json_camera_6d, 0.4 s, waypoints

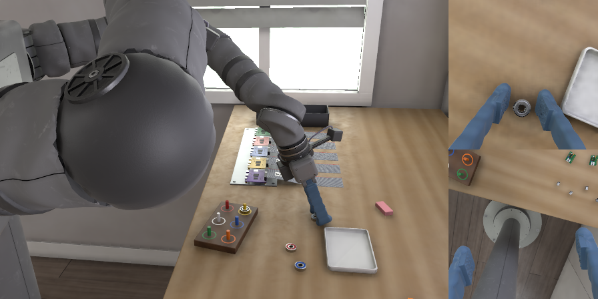R -107 2 640, 3 91 42, 28 40 -87, 124. L 211 138 981, 40 82 42, 10 41 -91, 32. Camera 560, -3 -91 -42
{"right": {"position": [-0.107, 0.002, 0.640], "rotation": [0.959, -0.143, 0.245, 0.282, 0.396, -0.874], "gripper": 0.124}, "left": {"position": [0.211, 0.138, 0.981], "rotation": [0.913, -0.401, -0.080, 0.102, 0.413, -0.905], "gripper": 0.032}}

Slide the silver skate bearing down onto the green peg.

{"right": {"position": [-0.106, 0.002, 0.640], "rotation": [0.959, -0.142, 0.245, 0.282, 0.396, -0.874], "gripper": 0.124}, "left": {"position": [0.210, 0.143, 0.984], "rotation": [0.912, -0.402, -0.081, 0.102, 0.413, -0.905], "gripper": 0.022}}
